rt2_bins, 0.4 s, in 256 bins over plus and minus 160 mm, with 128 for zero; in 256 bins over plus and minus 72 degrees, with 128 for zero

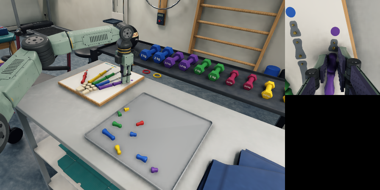R 855 86 40, 0 0 -100, -26 -97 0, 18. Base. Camera 212 -480 511, 68 47 -55, 59 -80 5

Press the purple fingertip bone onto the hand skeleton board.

0 128 128 133 128 128 128 193 128 128 128
